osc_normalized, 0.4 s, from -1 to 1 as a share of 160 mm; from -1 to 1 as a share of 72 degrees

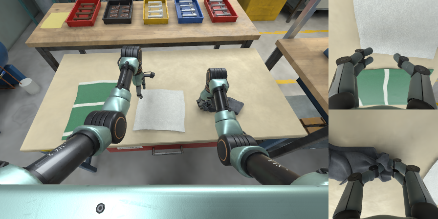R 579 -229 816, 1 -3 -100, -22 98 -3, 0, tips 0 -5 141, 12 10 144, -12 9 145. L 625 125 883, 0 -3 -100, -100 0 0, 46, tips 0 32 145, 12 -31 147, -12 -31 147. Base. Head 0 58. Camera 122 1 1509, 53 0 -85, 0 -100 0

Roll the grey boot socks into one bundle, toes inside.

[0.054, -0.246, 0.347, 0.080, -0.009, -0.057, 1.00, 0.000, 0.000, 0.000, 0.000, -0.007, -0.003, 0.000, 0.000, 0.000, 0.000, 0.000, 0.000, 0.000, 0.000, 0.000, 0.26, 0.000, 0.000, 0.000, 0.000, 0.000, 0.000, 0.000, 0.000, 0.000, 0.000, 0.000, 0.000, 0.000, 0.000]
